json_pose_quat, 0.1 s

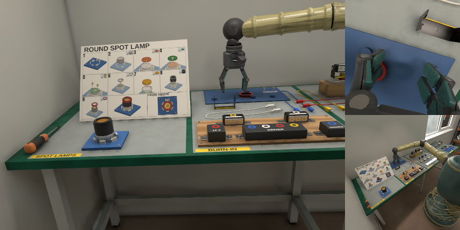R 836 -329 56, 0 1 -100, 62 79 0, 74. Base. Camera 62 479 367, 79 -51 -35, -56 -82 -7
{"arm": {"position": [0.836, -0.329, 0.056], "rotation": [0.002, -0.327, -0.945, -0.002], "gripper": 0.074}, "base": [0.000, 0.000, 0.000]}

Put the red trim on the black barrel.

{"arm": {"position": [0.833, -0.360, 0.055], "rotation": [0.002, -0.328, -0.945, -0.003]}}
